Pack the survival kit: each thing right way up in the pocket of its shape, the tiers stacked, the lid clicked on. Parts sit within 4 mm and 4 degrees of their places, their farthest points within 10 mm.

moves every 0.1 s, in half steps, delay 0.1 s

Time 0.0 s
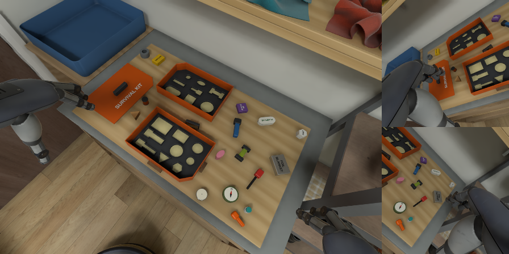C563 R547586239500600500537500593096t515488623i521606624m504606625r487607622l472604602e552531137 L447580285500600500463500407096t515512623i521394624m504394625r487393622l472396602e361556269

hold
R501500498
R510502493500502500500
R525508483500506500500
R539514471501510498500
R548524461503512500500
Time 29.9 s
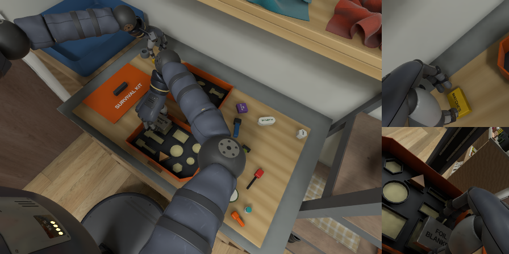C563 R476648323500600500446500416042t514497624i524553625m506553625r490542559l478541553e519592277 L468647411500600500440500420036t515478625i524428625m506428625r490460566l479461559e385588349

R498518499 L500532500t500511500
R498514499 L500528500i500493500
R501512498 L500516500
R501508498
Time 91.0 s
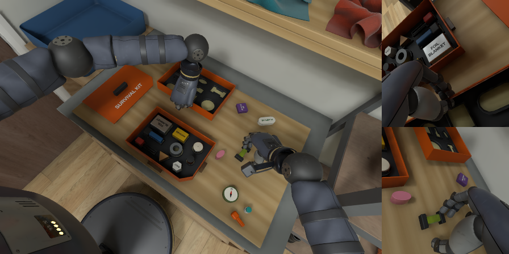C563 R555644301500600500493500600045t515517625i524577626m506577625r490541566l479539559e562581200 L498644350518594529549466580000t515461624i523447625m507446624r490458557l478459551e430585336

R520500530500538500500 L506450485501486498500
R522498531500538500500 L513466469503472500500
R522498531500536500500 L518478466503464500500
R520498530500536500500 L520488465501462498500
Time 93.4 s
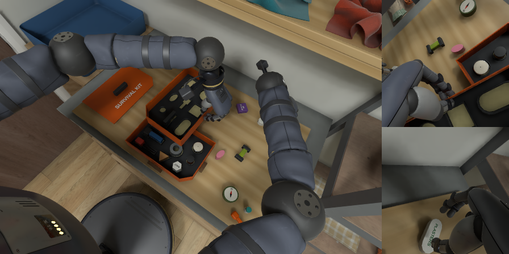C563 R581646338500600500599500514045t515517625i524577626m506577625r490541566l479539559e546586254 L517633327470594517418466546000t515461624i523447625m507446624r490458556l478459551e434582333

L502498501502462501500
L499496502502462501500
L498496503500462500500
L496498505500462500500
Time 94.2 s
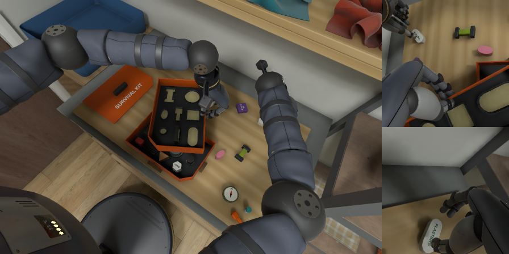C563 R580646338500600500599500514045t515517625i524577626m506577625r490541566l479539559e546586254 L516633328466594498406466493000t515461624i523448625m507446624r490458556l478459551e430580337

L485496504500462500500e486490509
L483498503500462500500e486492509
L480500503499462502500e486492509
L482500501499464502500
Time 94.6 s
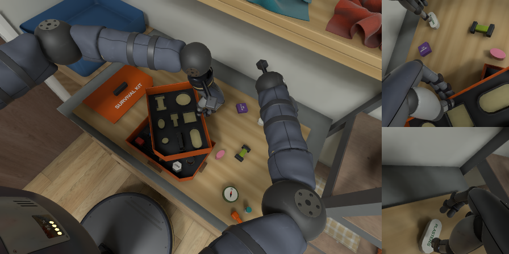C563 R580646338500600500599500514045t515517625i524577626m506577625r490541566l479539559e546586254 L513633329469594488412466466000t515461624i523447625m507446624r490458556l478459551e426578339

L488498499500478503500
L496496499t504476490m498511495r499499500
hold
L500498500
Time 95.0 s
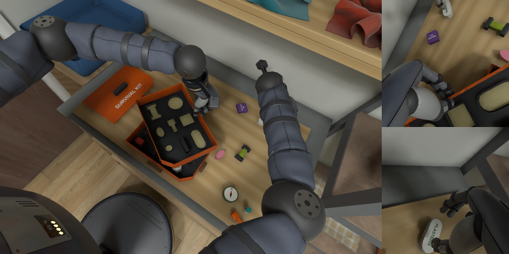C563 R580646338500600500599500514045t515517625i524577626m506577625r490541566l479539559e546586254 L511633329470594484418466454000t515461624i523447625m507446624r490457556l478459551e425578340

R500500500 L497498500497498500500
L488498499497484500500
L478500499499470502500
L474500498499464502500
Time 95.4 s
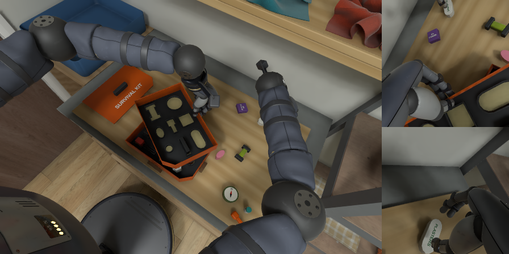C563 R581647338500600500599500514045t515517625i524577626m506577625r490541566l479539559e546586254 L509633329472594481422466448000t515461624i523447625m506446625r490457556l478459551e423578341

L471502499499462502500
L471506496499462502500
L471508496500466503500e485498507
L478510496499474502500e489500504
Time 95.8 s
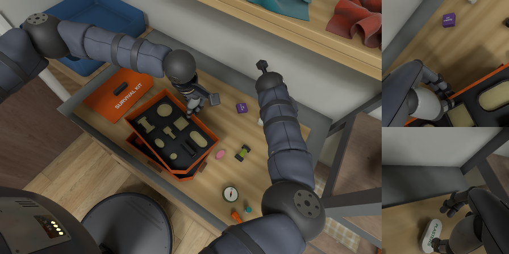C563 R580647338500600500599500514045t515517625i524577626m506577625r490541566l479539559e546586254 L503635328478594474440466428000t515461624i523447625m506446625r490457556l478459551e419578343

L485510497499482502500e489502504
L491506498499490502500e496500502
L498500499
hold
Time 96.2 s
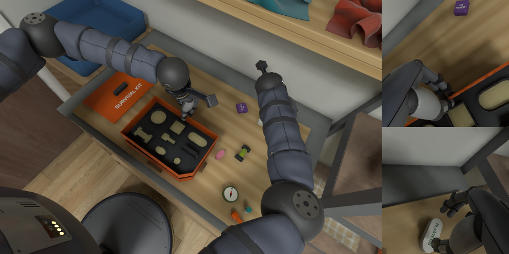C563 R580647338500600500599500514045t515517625i524577626m506577625r490541566l479539559e546586254 L500637328482594472449466421000t515461624i523447625m506446625r490457556l478459551e418578343

hold
hold
L500498500497500500500
Rt497484500i497501500m498500500
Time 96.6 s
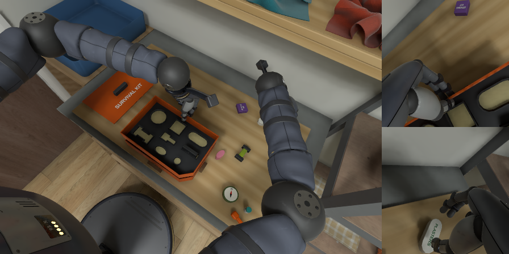C563 R581646338500600500599500514045t515517625i524577626m506577625r490541566l479539559e546586254 L500637327481594472449466421000t515461624i523447625m506446625r490457556l478459551e418578343

Rt497488501
Rt497489501
Rt498491500
Rt498490499
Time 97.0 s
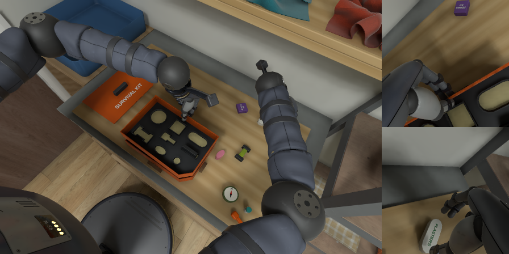C563 R580646338500600500599500514059t512504626i521578626m504577625r490541566l479539559e546586254 L501637327482594471449466421000t515461624i523447625m506446625r490457556l478459551e418578343

Rt498488498
Rt499491498
hold
hold
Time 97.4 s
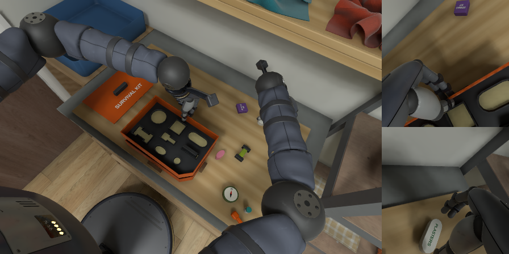C563 R580646338500600500599500514072t510491623i521578626m504577625r490541566l479539559e546586254 L501637327482594471449466421000t515461624i523447625m506446625r490457556l478459551e418578343

hold
R502514501 L497506500496498499500
R502530501 L497514500491498498500
R499534502 L497516500
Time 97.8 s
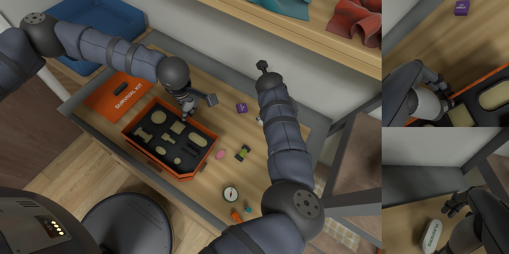C563 R581649338500600500599500514073t510489623i521578626m504577625r490541566l479539559e545588255 L500638327482594470449465421000t515461624i523447625m506446625r490457556l478459551e417580344

R500526500 L499512502
R500514497 L498508499
L500506497t503476489m499510495
R500500500 L500506500
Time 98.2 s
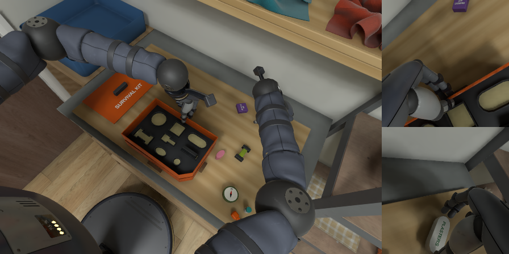C563 R581654338500600500599500514073t510489623i521578626m504577625r490541566l479539559e545590255 L500641327483593468449464422000t515461624i523447625m506446625r490457556l478459551e417581344

L500504500
L500502500
hold
hold
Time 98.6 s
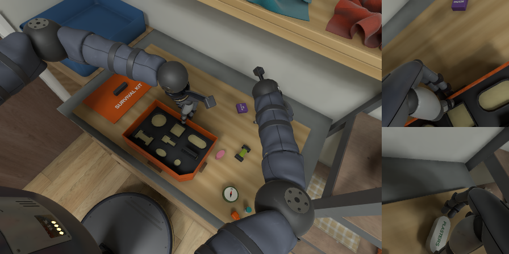C563 R581654338500600500599500514073t510489623i521578626m504577625r490541566l479539559e545590255 L500642327483593468449464422000t515461624i523447625m505446625r490457556l478459551e417582343

hold
hold
L498500499
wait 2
L498502499500500500500t502482493i498510496m500507497
Lt500494498i500503499m500502499
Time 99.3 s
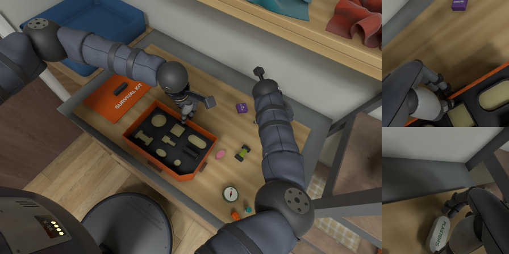C563 R581654338500600500599500514073t510489623i521578626m504577625r490541566l479539559e545590255 L500642327483593468449464422000t515461624i523447625m505447625r490457556l478459551e417582344

Lt500501500i500499500m500499500
Lt500502500i500498500m500497500
Lt500503500i500496500m500496500
Lt500503500i500495500m500495500
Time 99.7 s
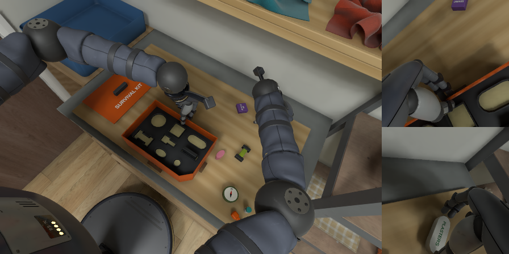C563 R581654338500600500599500514073t510489623i521578626m504577625r490541566l479539559e545590255 L500642327483593468449464422004t514464624i523445625m505444624r490457556l478459551e417582344

Lt500505500i500492500m500494501r500502503l500500503
Li500494500r501503504l500501503
Lm501497501r500502507l501502506
Li501499500r500501505l500501504
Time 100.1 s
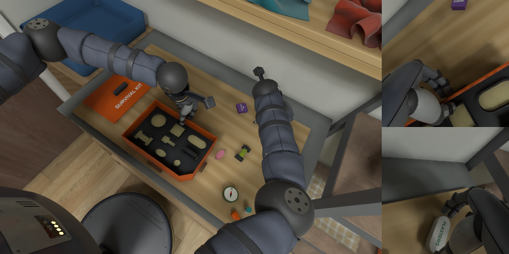C563 R581654338500600500599500514073t510489623i521578626m504577625r490541566l479539559e545590255 L500642327483593468449464422016t514468624i523438625m506438625r490460560l478460554e417582344

Lr500500504l500500503
Ll500500502
Lr500500502
Lr500500502
Ll501500501
Rt505507501i503496499m502496500 L500498500l501500501
